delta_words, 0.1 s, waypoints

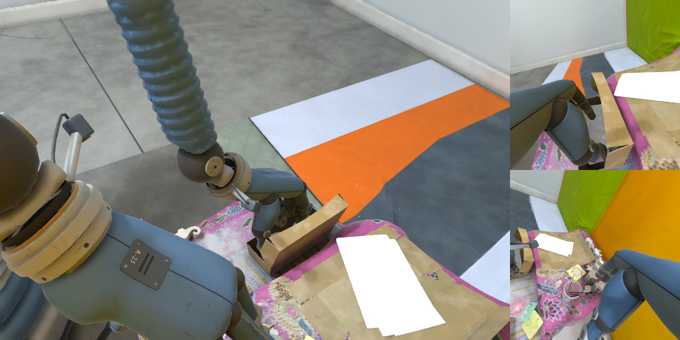R -54 491 214, 0 100 0, 97 0 -23, 154, tips 26 -17 196, 37 167 198, 7 168 200, -22 168 194. L 107 713 535, 21 96 -20, -69 0 -72, 45, tips 26 -26 198, 27 -124 200, 11 -70 120, -18 -65 107. Camera 741, 4 69 73, 100 -5 0

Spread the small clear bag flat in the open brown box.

R right 1 tipaway 0 L left 1 down 3 near 6 ccw 2 open 6t501505500i499497500m500500500r500500500
